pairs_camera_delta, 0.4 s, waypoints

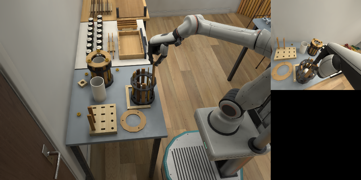R 104 -153 1140, -14 73 67, -84 -44 31, 0, tips 21 53 176, 23 78 178, 9 63 89, -14 60 80, -31 59 72. Base. Camera 1950, 0 -64 -77

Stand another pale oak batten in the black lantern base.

position x=+3 y=+55 z=+67 rotation rx=+0.0 ry=-0.5 rz=+1.0 thumb thumb_x=+3 thumb_y=+11 thumb_z=-4 index index_x=+2 index_y=-10 index_z=-3 middle middle_x=+0 middle_y=+1 middle_z=+0 ring ring_x=+0 ring_y=+0 ring_z=+0 little little_x=+1 little_y=+0 little_z=+1
